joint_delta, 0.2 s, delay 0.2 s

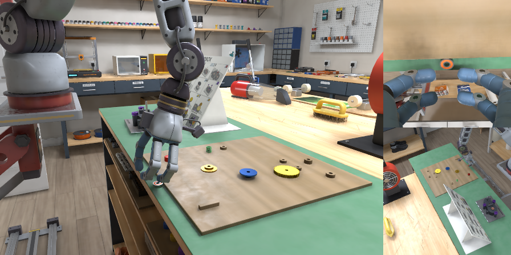R joints 51 45 120 -29 32 67, 427 -358 26, -34 1 -94, -1 -100 -1, 28, tips 19 -22 130, 18 22 131, -18 22 131, -18 -22 130. Torso joints 520. Base. Camera 287 -894 289, 40 88 -27, 91 -41 0

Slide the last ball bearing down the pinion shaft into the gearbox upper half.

R500524494484483518500i500501500m500500500r500500500 B500500500
